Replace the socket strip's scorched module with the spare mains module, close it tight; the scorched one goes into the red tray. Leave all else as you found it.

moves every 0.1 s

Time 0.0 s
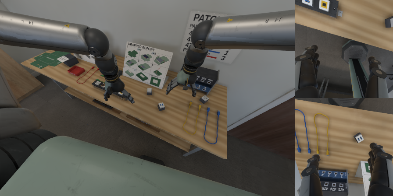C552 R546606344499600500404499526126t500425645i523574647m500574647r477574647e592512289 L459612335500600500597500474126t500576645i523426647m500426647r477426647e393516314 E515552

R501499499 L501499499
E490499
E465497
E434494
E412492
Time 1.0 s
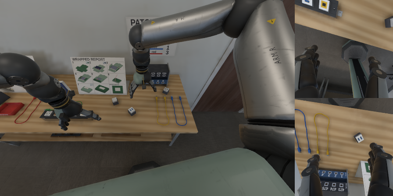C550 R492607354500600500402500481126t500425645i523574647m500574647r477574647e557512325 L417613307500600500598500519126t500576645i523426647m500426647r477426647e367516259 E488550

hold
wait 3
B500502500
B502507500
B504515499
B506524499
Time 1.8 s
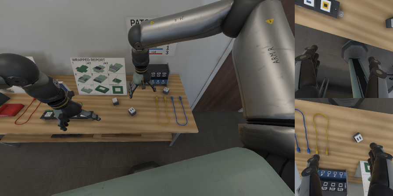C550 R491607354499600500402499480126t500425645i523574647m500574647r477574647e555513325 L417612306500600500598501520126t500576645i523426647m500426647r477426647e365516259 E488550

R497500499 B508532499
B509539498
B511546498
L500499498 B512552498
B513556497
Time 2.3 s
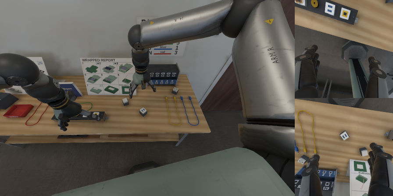C550 R491607354499600500402499480126t500425645i523574647m500574647r477574647e556513325 L417612306500600500598500520126t500576645i523426647m500426647r477426647e367516258 E488550

B515560497
B516564497
B516566497
B516568497
B516569497
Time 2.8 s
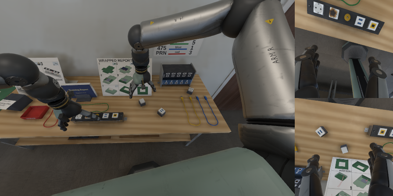C550 R491607354499600500402499480126t500425645i523574647m500574647r477574647e553513325 L417612306500600499598500520126t500576645i523426647m500426647r477426647e363516258 E488550

B516567497
B516565497
B515563498
B515560498
B513555498
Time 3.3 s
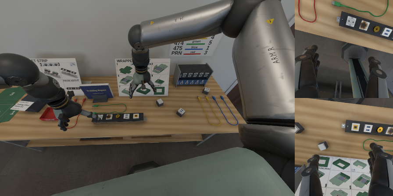C550 R491607354500600500402500480126t500425645i523574647m500574647r477574647e557513325 L417613306500600500598500520126t500576645i523426647m500426647r477426647e368516258 E488550

B512550497
B511544498
B509536499
B506528499
B505521499
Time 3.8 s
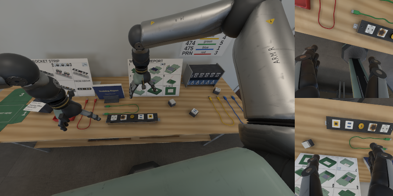C550 R492607354500600500402500480126t500425645i523574647m500574647r477574647e558512325 L418613306500600499598500520126t500576645i523426647m500426647r477426647e368516258 E488550

B503512499
hold
hold
R501500498500501500500 L502499499500499500500 B500500500
R498504494500507500500t500503500i500496500m500496500r500496500 L501500502500493500500t500496500i500504500m500504500r500504500
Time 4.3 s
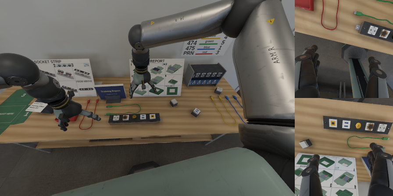C550 R491607354500600500402500481126t500425645i523574647m500574647r477574647e556513325 L417612306500600500598500520126t500576645i523426647m500426647r477426647e367516258 E488550

R492510489500515500500t500507500i500493500m500493500r500493500 L499503505500485500500t500493500i500507500m500507500r500507500
R486520480500527500500t500510500i500491500m500491500r500491500 L499505511500474500500t500490500i500510500m500510500r500510500
R483528472500538500500t500510500i500490500m500490500r500490500 L501506515500463500500t500489500i500510500m500510500r500510500
R481531469500544500500t500509500i500490500m500490500r500490500e483526510 L502507518500457500500t500491500i500510500m500510500r500510500e507504516
R481532468501545500500t500507499i500489499m500489499r500489499e481526508 L502509519500454500500t500493500i500510500m500510500r500510500e507504517
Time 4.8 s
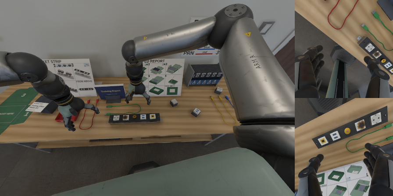C550 R484619343500600500406500535105t500437646i523560647m500560647r477560647e552522329 L417615313500600499573500568105t500563645i523440647m500440647r477440647e369518263 E488550

R483527472501539500500t500506499i500489499m500489499r500489499e482525507 L501510518501454500500t500494500i500511500m500511500r500511500e508507517
R486521477500532501500t500506500i500489500m500489500r500489500e486522505 L501510517501456501500t500494500i500504500m500504500r500504500
R491513485500522501500t500507499i500490500m500490500r500490500 L501510515500463501500t500493500i500504500m500504500r500504500
R496508490500513501500t500508499i500489500m500489500r500489500 L501509512500470500500t500492499i500504500m500504500r500504500
R499504495500506500500t500509500i500489500m500489500r500489500 L501507507501479500500t500493500i500506500m500506500r500506500
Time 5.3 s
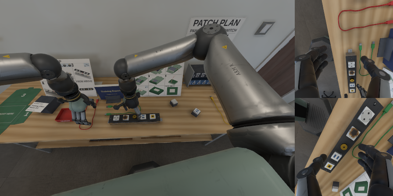C550 R477629333500600500437500577079t500446645i523544646m500544646r477544646e545532332 L417622322500600499508501600086t500554646i523450647m500450647r477450647e372522271 E488550

Rt500510500i500495500m500495500r500495500 L501504503501488500500t500502500i500500499m500500499r500500499
Rt500510500i500496500m500496500r500496500 L501501501500494500500t500501500i500501500m500501500r500501500
Rt500510500 Lt500499500
Rt500502500i500497500m500497500r500497500 Lt500482499i500510500m500510500r500510500
Rt500517498i500489499m500489499r500489499 Lt500498499i500499500m500499500r500499500
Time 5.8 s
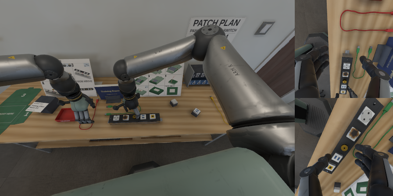C550 R476630332500600500438500578061t500458645i523537646m500537646r477537646e545532332 L417623323500600500496500600081t500552646i523452647m500452647r477452647e372524272 E488550

Rt500502500i500499500m500499500r500499500 Lt500501499i500498500m500498500r500498500
Rt500505500i500499500m500499500r500499500
R502498499t500498501i500505501m500505501r500505501 Lt500503500
R502498498 L502498498
hold
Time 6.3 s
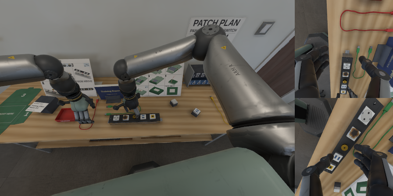C550 R477629332500600500437500578054t500463645i523535647m500535647r477535647e545532332 L417623323500600500496500600079t500550645i523453647m500453647r477453647e372524272 E488550

Rt500499500i500501500m500501500r500501500
hold
hold
R501507500500505500500t500504500i500496500m500496500r500496500
R501516501500511501500t500507500i500495500m500495500r500495500
R500523502500514501500t500505500i500495500m500495500r500495500
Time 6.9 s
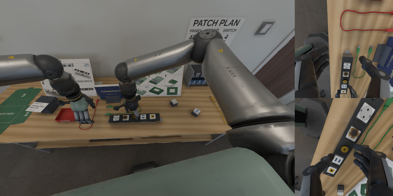C550 R476634333500600500446500584049t500466645i523533647m500533647r477533647e545535332 L417623323500600500496500600080t500550645i523452647m500452647r477452647e372524272 E488550

R500526502500514500500t500505500i500494500m500494500r500494500
R501523501501509500500t500506500i500494500m500494500r500494500
R501518499t500505499i500497499m500497499r500497499
R501510499t500518495i500491498m500491498r500491498
R501506499500500500500t500503499i500498499m500498499r500498499
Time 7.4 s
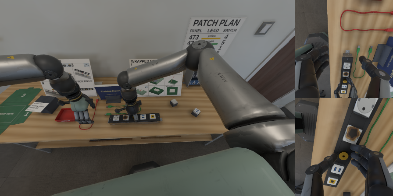C550 R476644333500600500455500590029t500478643i523524646m500524646r477524646e543543333 L417623323500600500496500600080t500550645i523452647m500452647r477452647e372523272 E488550

Rt500511497i500494499m500493499r500493499
Rt500494502i500502501m500502501r500502501
Rt500494502i500503501
Rt500492502
Rt500500501i500500501m500499500r500499500
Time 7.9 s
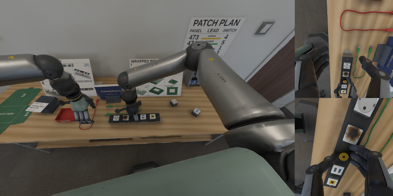C550 R476645333500600500456500590034t500473645i523523646m500525647r477525647e543544333 L417623323500600500496500600080t500550645i523452647m500452647r477452647e372524272 E488550

R501500499500499501500t500504500i500496501m500495500r500495500
R502500500500498501500t500505500
R502500499500496500500t500505500i500495500m500495500r500495500e497497499
R502499499500492500500t500505500i500495500m500495500r500495500
R501499499500484500500t500505500m500495500r500495500
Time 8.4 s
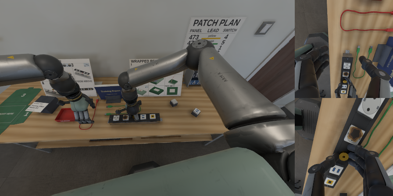C550 R477645333500600500447500585022t500479645i523517647m500519647r477518647e543542333 L417622323500600500496500600080t500550645i523452647m500452647r477452647e372523272 E488550

R501499499500475500500t500507498i500496499m500496499r500497499
R501499499500461500500t500522490i500489496m500488496r500490496e495489498
R501499500500449500500t500533481i500484492m500481492r500485493
R502499502501445500500t500528485i500488495m500483493r500489495
R500499503500443501500t500524488i500494498m500481493r500494498e493484496
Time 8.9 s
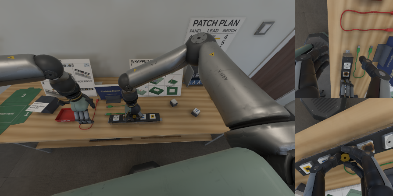C550 R477645333500600500401500517018t500485643i523502641m500520647r477505641e541537333 L417622323500600500496500600080t500550645i523452647m500452647r477452647e372524272 E488550

R499498503500445501500t500521490i500500501m500483494r500500501
R498498502500444500500t500518492i500502502m500484495r500501502
R498498501500444500500t500516493i500503502m500485496r500502502e489484494
R498498501501442501500t500514494i500504501m500486496r500503501
R497499500501444501500t500512496i500504502m500488497r500503501e487484492
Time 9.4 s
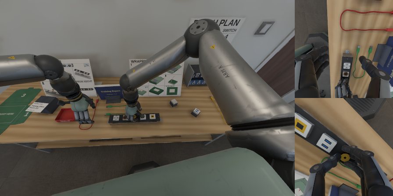C550 R477645333499600500437500423018t500484644i523505643m500520647r477507643e537528330 L417623323500600500496500600080t500550645i523452647m500452647r477452647e372524272 E488550

R497499499500444500500t500510497i500504502
R498499498500443500500t500509497m500489497r500503501e492494496
R498499498500443501500t500509497i500502501m500489497e500503501
R498499497500443501500t500508497i500503500m500491497r500503501e498502500
R499499497500443500500t500506498i500503501m500492498r500503501e498502500
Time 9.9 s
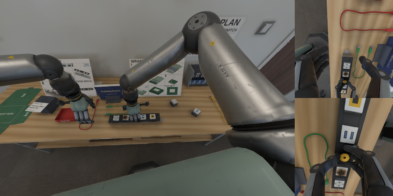C550 R477645334500600500536500407019t500482645i523509645m500519647r477510644e535524327 L417622323500600500496500600080t500550645i523452647m500452647r477452647e372523271 E488550

R499499496500443500500e498501500
R499499496500442500500t500507497m500491497e500502501
R500499496499443500500t500509497m500491497e498501500
R500499496499443500500i500499499r500499500e499501500
R501499496500444500500t500511496m500491497e500502501
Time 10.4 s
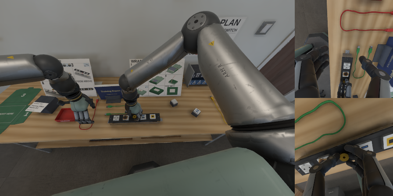C550 R477644334500600500597500475020t500481645i523511645m500519647r477512645e535524327 L417622323500600500496500600080t500550645i523452647m500452647r477452647e372523271 E488550

R502499496500442500500e499500500
R502499496499442500500e500501500
R503499497499443500500e500501500
R503499497499444500500e499501500
R504500497500444500500
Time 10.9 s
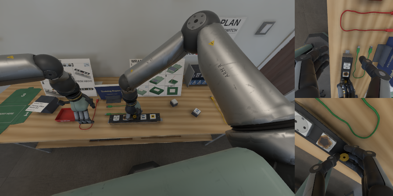C550 R476644333499600500561500579019t500482645i523510644m500519647r477511645e535524327 L418622323500600500496500600080t500550645i523452647m500452647r477452647e372523272 E488550

R504500498500443500500
R504499499500446500500t500510496m500490497
R505499499500466500500
R505499500
hold
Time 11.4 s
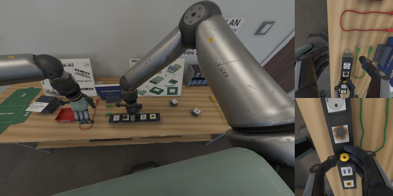C550 R476644333499600500503500600019t500482645i523510644m500519647r477511645e531519325 L418622323500600500496500600080t500550645i523452647m500452647r477452647e373523272 E488550

hold
R504500501500503499500t500507497m500492497
R504500501500508499500t500502499m500497499
R505498500500517499500t500499500m500501500
R505496500500526500500i500501500r500501500
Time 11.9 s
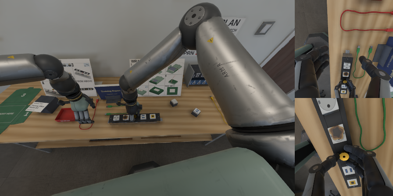C550 R477644333500600500520500598023t500480645i523510644m500520647r477511645e532520325 L418622323500600500496500600080t500550645i523452647m500452647r477452647e373523272 E488550

R503496500500540500500i500502500m500501500r500502500
R501497500500552500500t500500499m500501500
R500499499500557500500t500498499i500504500m500503500r500504500
R500499499500558500500t500495500i500509501m500504500r500508501
R501499500500558499500t500495500i500509501m500502499r500508501
